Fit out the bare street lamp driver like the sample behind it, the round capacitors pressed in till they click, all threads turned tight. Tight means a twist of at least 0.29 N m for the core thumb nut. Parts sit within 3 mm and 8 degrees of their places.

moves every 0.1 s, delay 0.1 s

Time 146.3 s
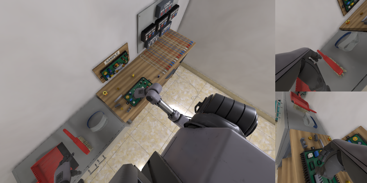C569 R501695306497600508400497503023t515528624i522566626m505566625r489540566l473538559e580655245 L402678194491600499562504422096t515512623i526395624m505394625r484394622l460398603e465625107

B511558501
B512563501
B512564501
B512562500
B511558500
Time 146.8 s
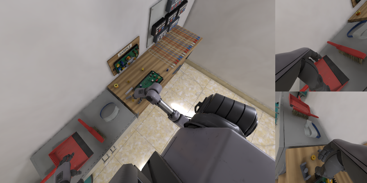C569 R499687311497600508400497502023t515528624i522566626m505566625r489540566l473538559e580647252 L401671198491600499563504422096t515512623i526395624m505394625r484394622l460398603e466617113

B510551500
B508543500
B506531500
B503516500
hold
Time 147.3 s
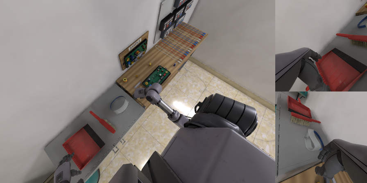C568 R501688310497600508400497503023t515528624i522566626m505566625r489540566l473538559e580648249 L401672199491600499562504422096t515512623i526395624m505394625r484394622l460398603e464618112

hold
hold
hold
hold
hold
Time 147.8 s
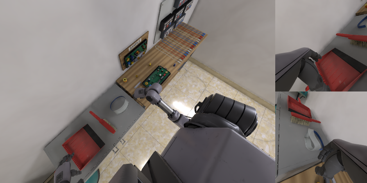C568 R502688311497600508400497503023t515528624i522566626m505566625r489540566l473538559e580648249 L402672199491600499562504422096t515512623i526395624m505394625r484394622l460398603e464618111

R510503505501506500500t500498500i500501500m500501500
R520506511502514499500
R533510516503522498500m500501500
R539512520504527497500m500501500
R542514522505529497500
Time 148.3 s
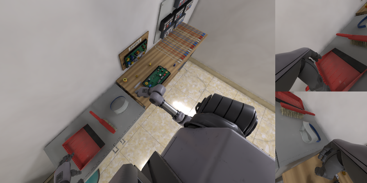C568 R512691316501599511403498526026t515526624i522567626m505567625r489540566l473538559e587646248 L402672199491600499562504422096t515512623i526395624m505394625r484394622l460398603e464618111

R540514521504528497500
R528512514503520497500
R515510508502511498500
R504506503
hold
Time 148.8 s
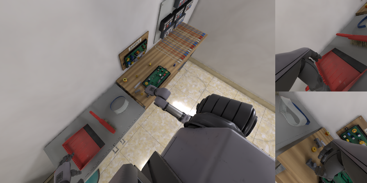C568 R526697324509599514418500557026t515526624i522567626m505567625r489540566l473538559e597641246 L402672199491600499562504422096t515512623i526395624m505394625r484394622l460398603e464618111

R500501500
hold
R500502500t500502500i500497500m500499500
R500508499t500505500i499494500m500495500
R499516499500499500500
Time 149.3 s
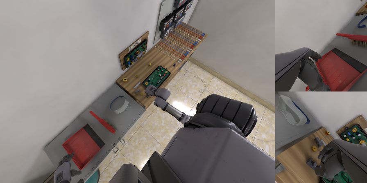C568 R527698324510599514418500558025t515527624i522566626m505567625r489540566l473538559e597642245 L402672199491600499562504422096t515512623i526395624m505394625r484394622l460398603e464618111

R499517498t500504500i499494499m500495500
R499513499t500504500i499494499m500495500
R500507499t500504500i499494500m500495500
Rt500504500m500495500
Rt500502500i500495500m500495500
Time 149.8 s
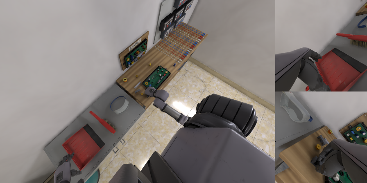C568 R526705323510599514418500557010t515533624i521557626m505559625r489540566l473538559e595642244 L402672199491600499562504422096t515512623i526395624m505394625r484394622l460398603e464618111

Rt500505499i500498499m500498499r500500499
Rt501515495i500494497m500494497r500500497l500500498
Rt503524490i499490495m500491494
Rt503525489i499489495m500489494r500500497l500500497
R500499501t503524490i499487495m500487494r500500497
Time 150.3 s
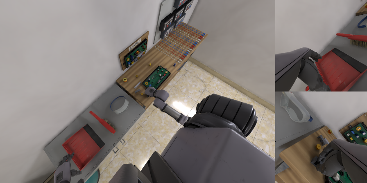C568 R526705323510599514418500557006t515536624i521556625m505558625r489540564l473538558e595642244 L402672199491600499562504422096t515512623i526395624m505394625r484394622l460398603e464618111

R502493502t503522491l500500498
R506484504501501500500r500500497l500500498
R518471512502502501500r500500497l500500498
R529462520503502502500
R535463530503502503500m500487493r500501497l500501498
